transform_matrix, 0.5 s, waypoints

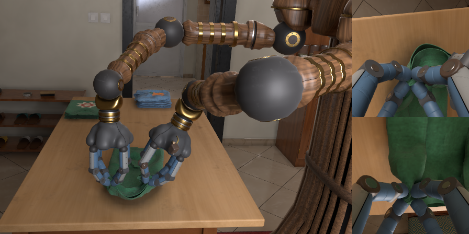R 720 137 62, -3 12 -99, -67 74 11, 9, tips 0 -16 174, 14 -1 173, -1 13 173, -13 -2 173. L 609 149 72, 44 8 -90, 69 61 39, 8, tips 0 15 174, 13 2 173, 0 -12 173, -13 0 172. Base. Camera 655 1064 584, -12 -94 -33, -99 10 5
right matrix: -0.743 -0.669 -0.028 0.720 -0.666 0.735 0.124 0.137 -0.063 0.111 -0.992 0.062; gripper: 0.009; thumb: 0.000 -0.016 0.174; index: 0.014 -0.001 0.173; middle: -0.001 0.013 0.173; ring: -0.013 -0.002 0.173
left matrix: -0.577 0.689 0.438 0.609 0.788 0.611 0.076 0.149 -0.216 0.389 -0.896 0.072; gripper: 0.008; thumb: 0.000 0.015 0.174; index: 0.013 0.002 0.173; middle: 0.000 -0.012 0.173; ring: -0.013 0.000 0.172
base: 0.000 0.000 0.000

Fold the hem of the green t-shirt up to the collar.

right matrix: -0.741 -0.668 -0.070 0.717 -0.666 0.718 0.202 0.109 -0.084 0.196 -0.977 0.091; gripper: 0.000; thumb: 0.000 -0.004 0.166; index: -0.006 0.000 0.160; middle: 0.000 -0.008 0.160; ring: 0.006 0.000 0.160
left matrix: -0.586 0.694 0.418 0.606 0.798 0.585 0.148 0.120 -0.141 0.421 -0.896 0.099; gripper: 0.000; thumb: 0.000 0.002 0.166; index: -0.006 0.000 0.160; middle: 0.000 0.007 0.160; ring: 0.006 0.000 0.160
